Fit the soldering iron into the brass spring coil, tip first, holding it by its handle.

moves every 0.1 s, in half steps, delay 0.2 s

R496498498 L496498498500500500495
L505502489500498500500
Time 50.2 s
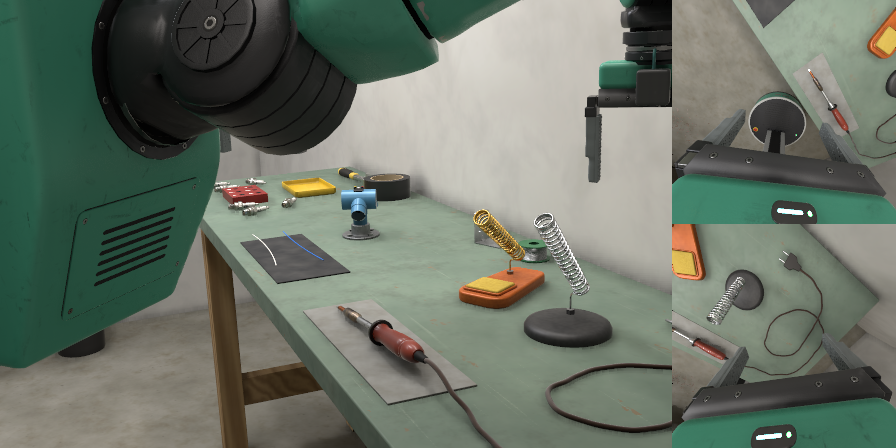C513 R587537456500600500589500455110e577454367 L474531511500600500590500456110e387489538

L518506475502494501491
L535514459503486499500
L549520446503480499492
L556528436504476500500
L560534433504474500493
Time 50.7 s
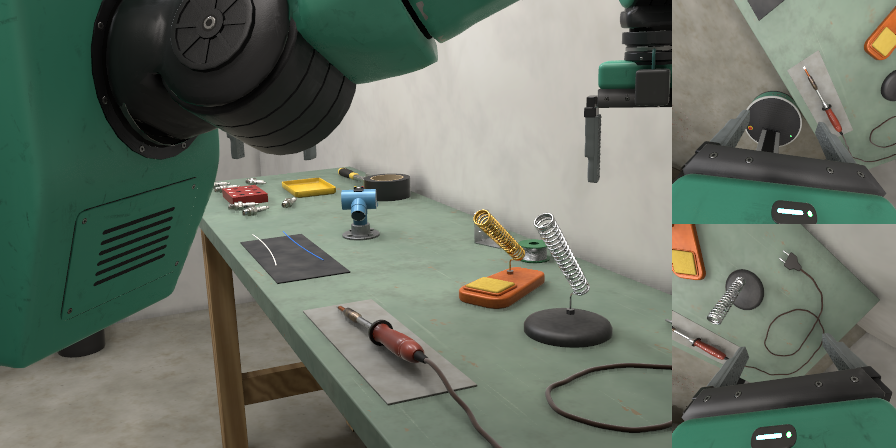C513 R587537456500600500589500455110e577454367 L481534503499600502593501465090e396490537

L561540431505470498500
L558542432505470498493
L557546434505468498500
L556548436505468498492
L555552437505468498500
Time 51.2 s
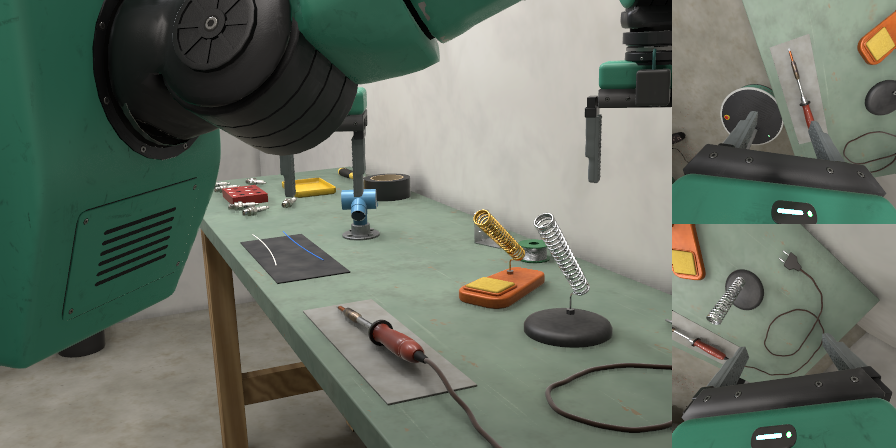C513 R587537456500600500589500455110e577454367 L498545485498600507600502492076e420493529

L555556439505466498492
L550558444505466498500
L543562449507468499500
L534560461505472498500
L525556470503478499500
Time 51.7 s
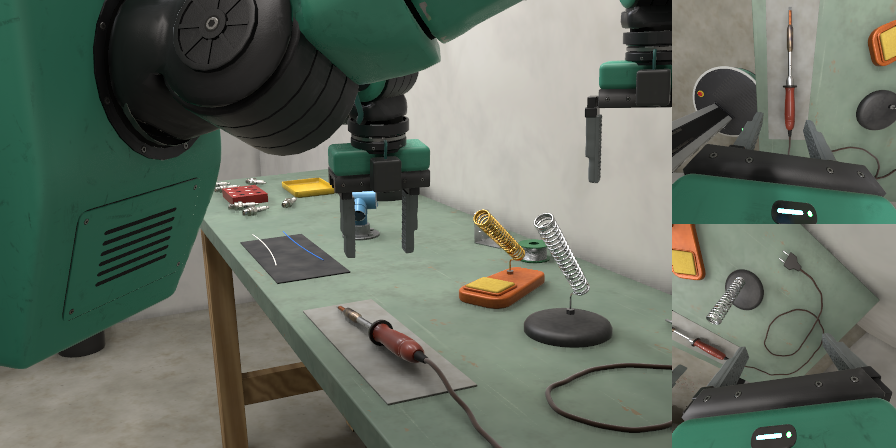C513 R587537456500600500589500455110e577454368 L513561469496599512597501523060e439500516

L517546483503484499500
L506538492
L501524498501496498500
hold
hold
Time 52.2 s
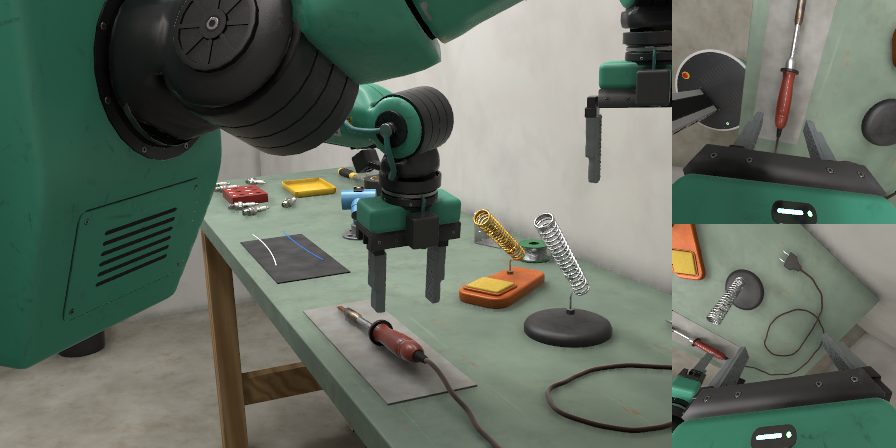C513 R587537456500600500589500455110e577454368 L518574465495599513593500536060e445507511

hold
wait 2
L495496497
hold
hold
L497502501
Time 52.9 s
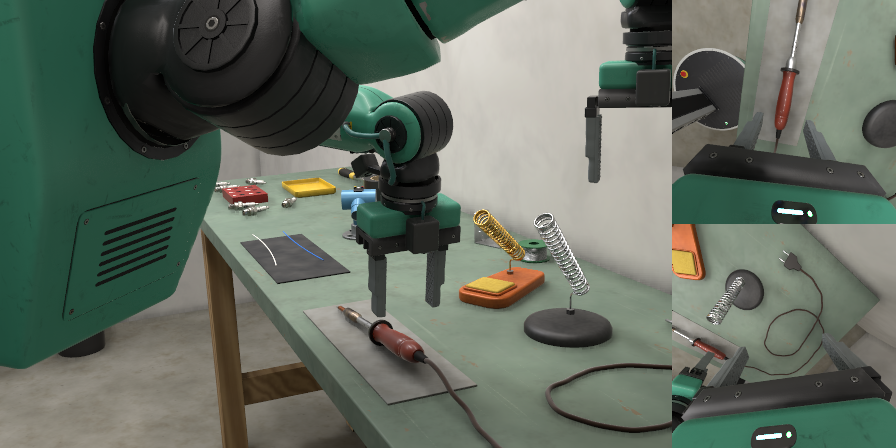C513 R587537456500600500589500455110e577454368 L517573465495599513593500536060e445507511

L497518501500502500500
L497540503
L497554505
L497558505500500500486
L496548505
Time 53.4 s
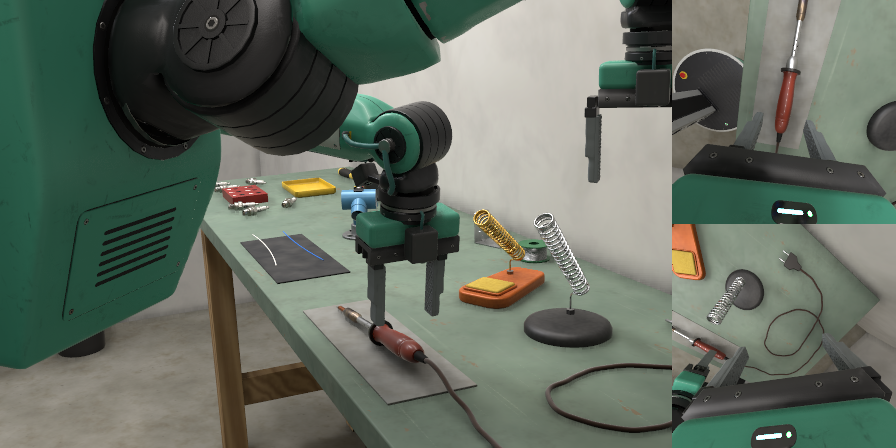C513 R587537456500600500589500455110e577454368 L517580465495599513594500535060e444511510

L496534505
L497516503
hold
hold
L498498499501500498460
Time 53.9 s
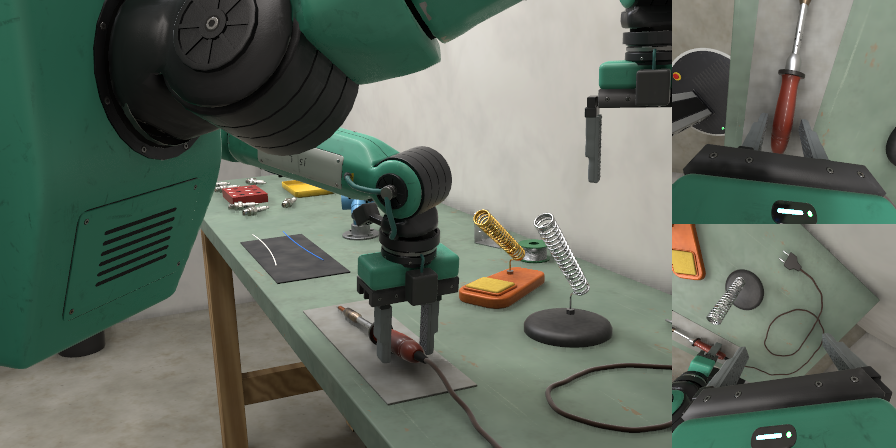C513 R587537456500600500589500455110e577454368 L517589467495599513594501535046e444515510

L498498499501500498460
L498498499500500500466
hold
hold
hold
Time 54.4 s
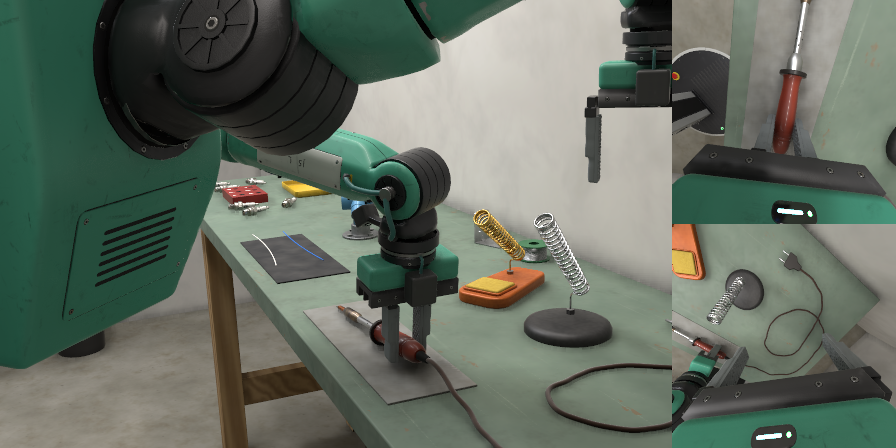C513 R586537456500600500589500455110e577454368 L517589467495599513594500535026e444515510

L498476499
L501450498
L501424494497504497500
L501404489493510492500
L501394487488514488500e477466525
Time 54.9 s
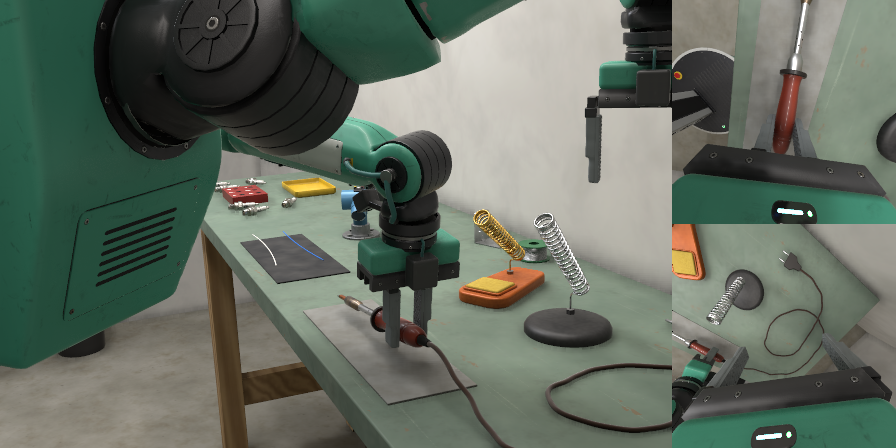C513 R587537456500600500589500455110e577454368 L518580466496599512594500534026e444510511

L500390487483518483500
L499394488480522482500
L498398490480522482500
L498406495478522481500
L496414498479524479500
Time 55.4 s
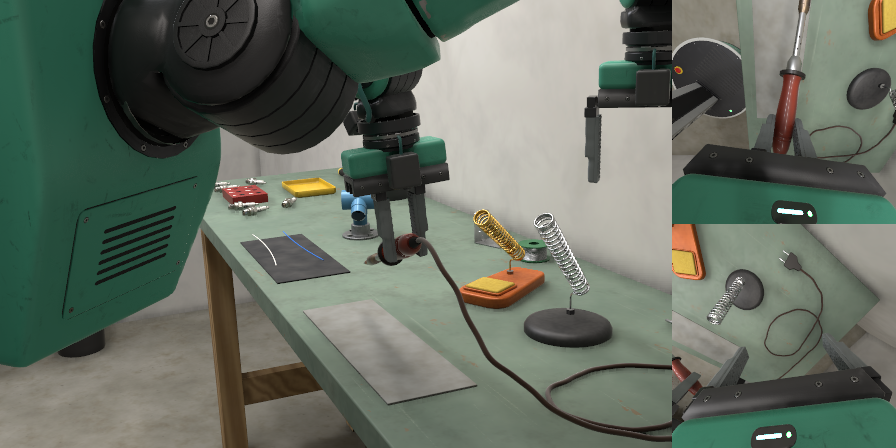C513 R586537456500600500589500455110e577454368 L518552463512599495598489518026e436502519

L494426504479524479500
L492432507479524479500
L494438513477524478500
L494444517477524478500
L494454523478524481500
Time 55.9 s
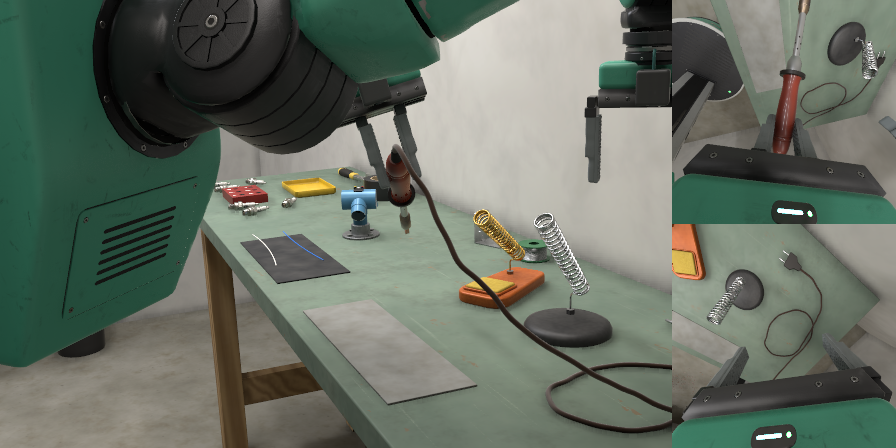C513 R587537456500600500589500455110e577454368 L518532465527592470596471500026e425504526

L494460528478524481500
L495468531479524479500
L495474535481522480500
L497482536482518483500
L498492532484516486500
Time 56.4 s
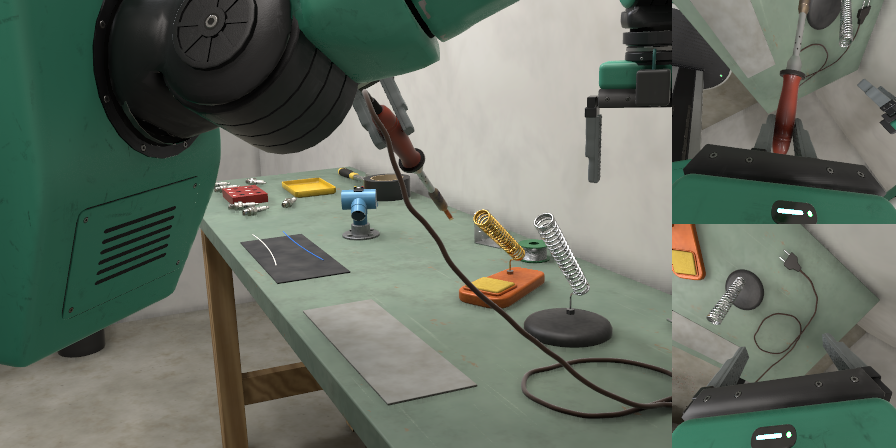C513 R587537456500600500589500455110e577454367 L517523473533577446587453486026e416514529

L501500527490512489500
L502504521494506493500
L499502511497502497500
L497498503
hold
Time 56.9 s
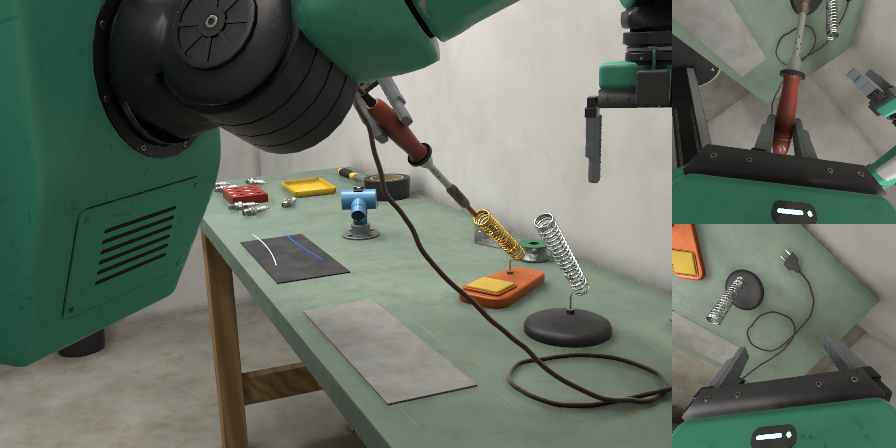C513 R587537456500600500589500455110e577454367 L518523479534569436582444484026e414520528

hold
L497500505505498498500
L499502511508496497500
L505508513509496495500
L509516513508496497500
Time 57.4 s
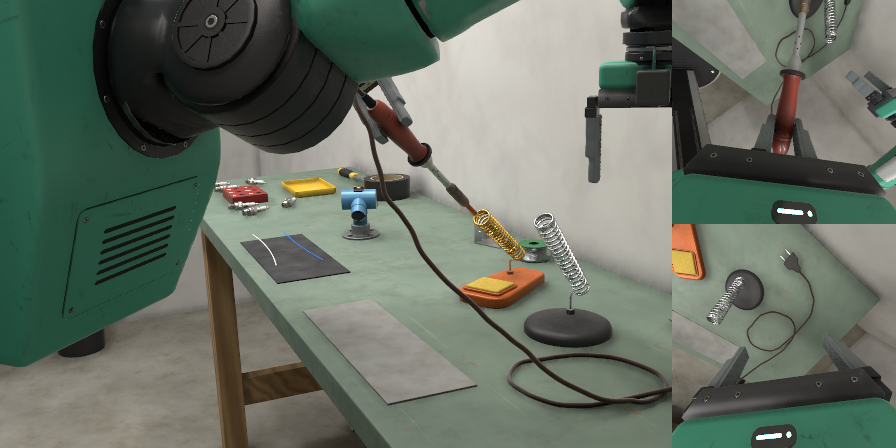C513 R587537456500600500589500455110e577454367 L518523481536570438581444483026e413519529

L515520516505496498500
L518520519
L517520521
L516518518
L508510510
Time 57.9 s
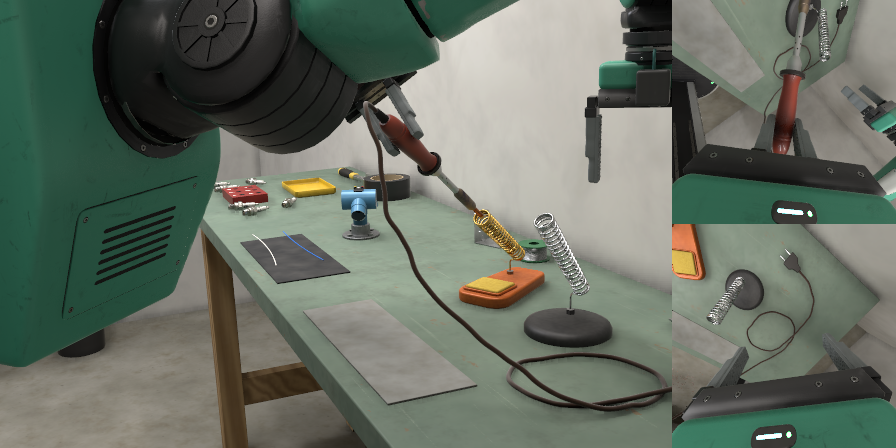C513 R587537456500600500589500455110e577454367 L522529486538572442581444483026e415520528

hold
R496496498
hold
hold
hold
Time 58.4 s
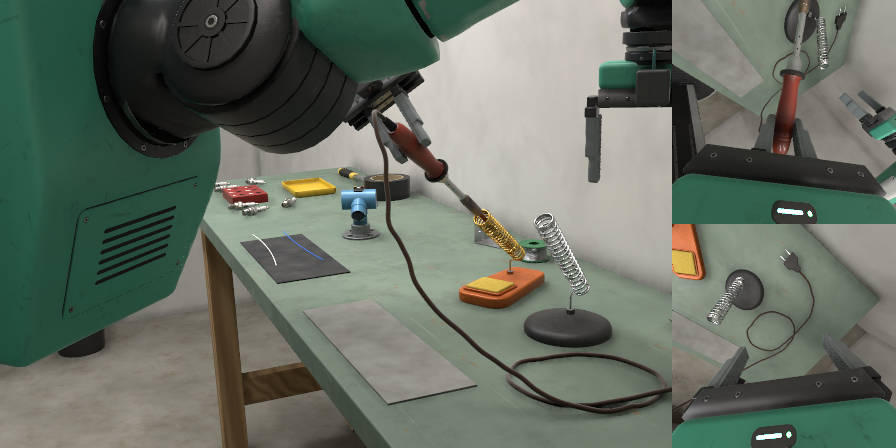C513 R586537456500600500589500455110e577454367 L524531487538572442581444483026e415521528

L508510510
L520524524
L529536533500498500500
L534540536
L537542539
L537540539
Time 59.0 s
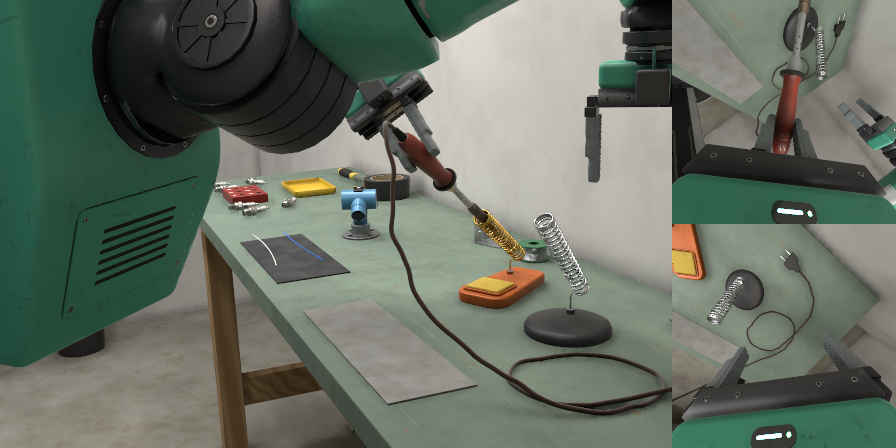C513 R587537456500600500589500455110e577454367 L529537493538572442581444483026e419522525

L533538537
L529534533
L524528529
L519520522
L511512514
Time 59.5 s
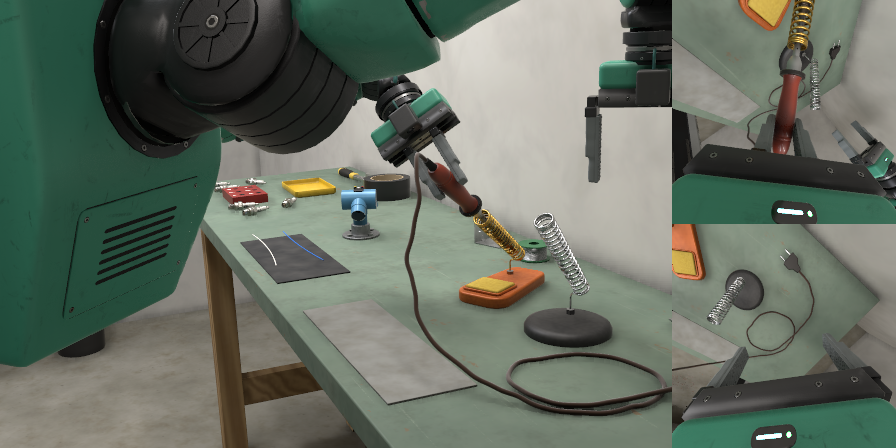C513 R587537456500600500589500455110e577454367 L539548503538572442581444483026e428523520

L506506507
L501502503
hold
hold
L497498501500500500534
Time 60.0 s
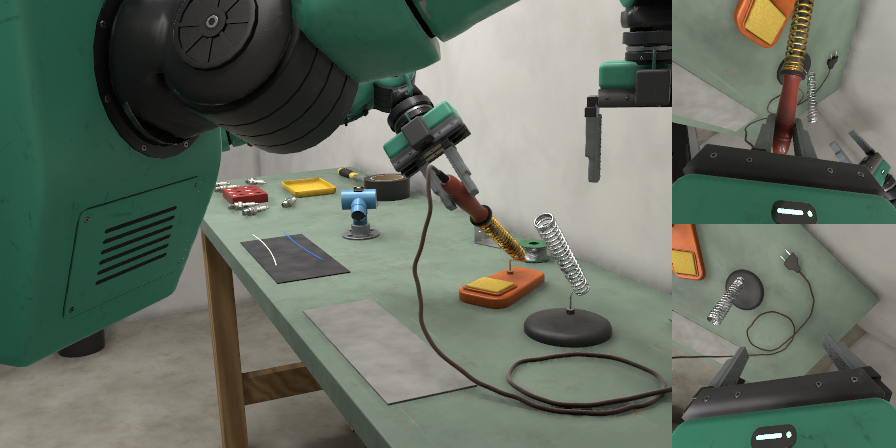C513 R586537456500600500589500455110e577454367 L542551506538573442581444483026e430523519

hold
hold
hold
hold
hold
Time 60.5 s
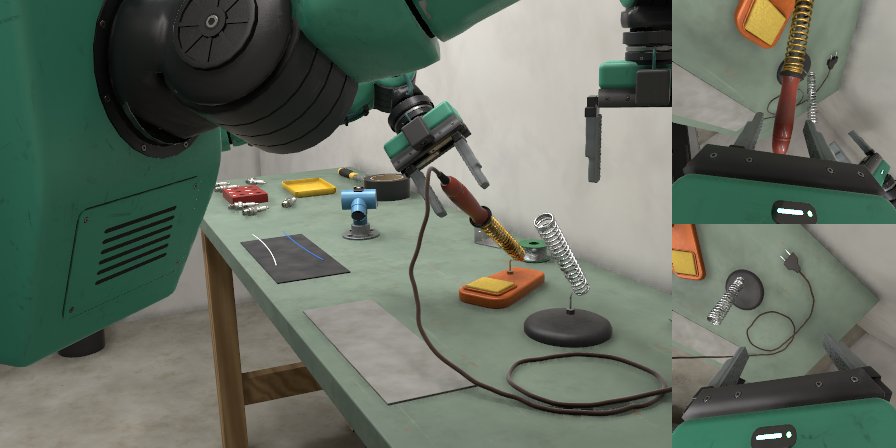C513 R587537456500600500589500455110e577454367 L542551506538573442581444483060e430523519

L492490503
L487478514
L479462526
L472450538
L468446540501500498500
L469446539
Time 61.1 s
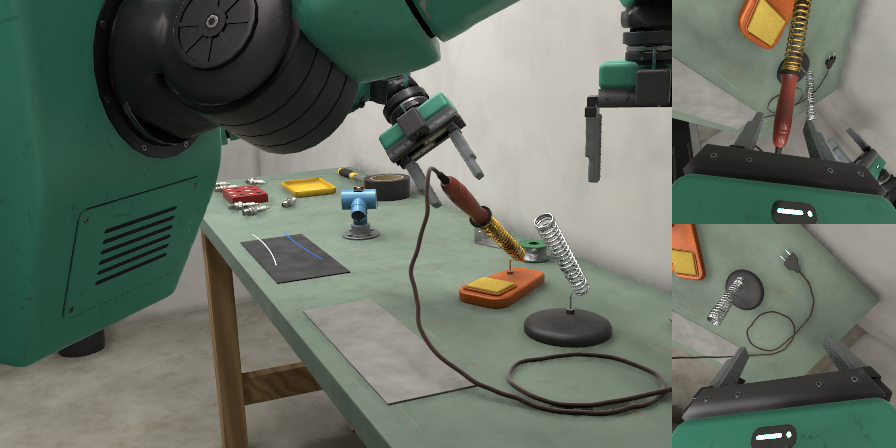C513 R587537456500600500589500455110e577454367 L539546510538573442581444483060e428519521

L473454534
L479462526
L485474517
L490486508
hold
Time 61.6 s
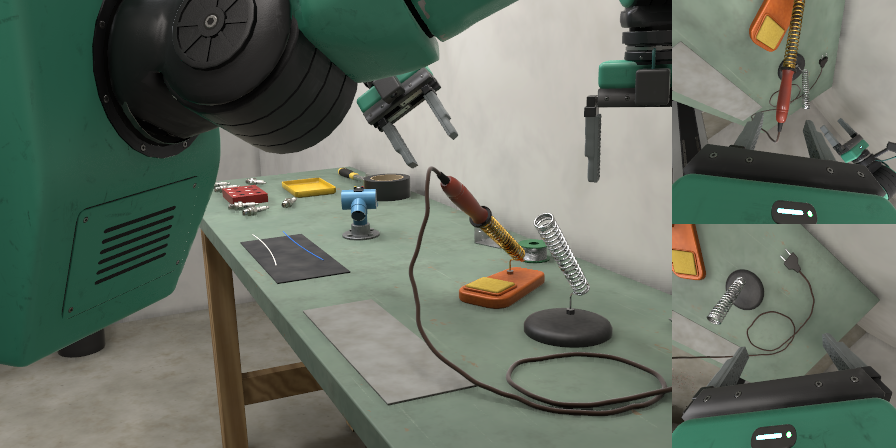C513 R587537456500600500589500455110e577454367 L533534520538573443581444483060e424513525

hold
hold
hold
hold
hold
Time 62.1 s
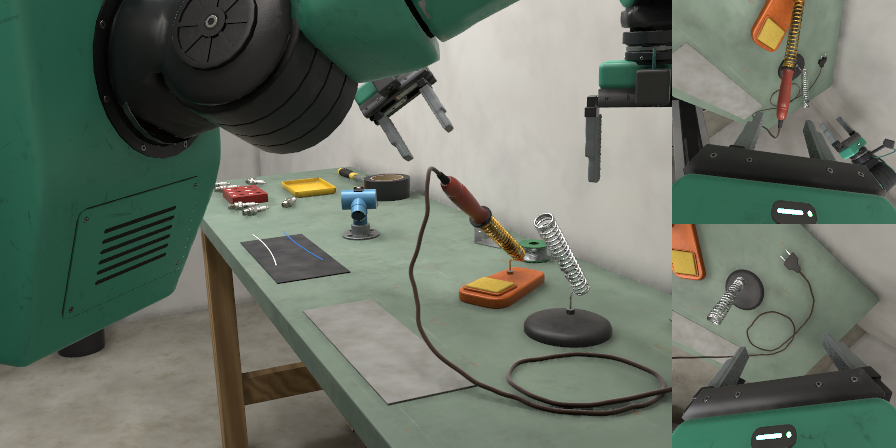C513 R587537456500600500589500455110e577454367 L532533520538573443581444483060e424513525

hold
hold
hold
hold
hold
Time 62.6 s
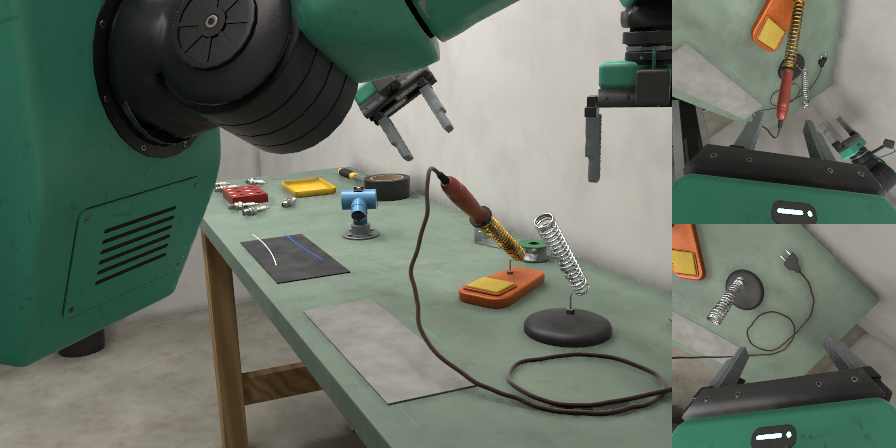C513 R587537456500600500589500455110e577454367 L532533520538573443581444483060e424513525

done
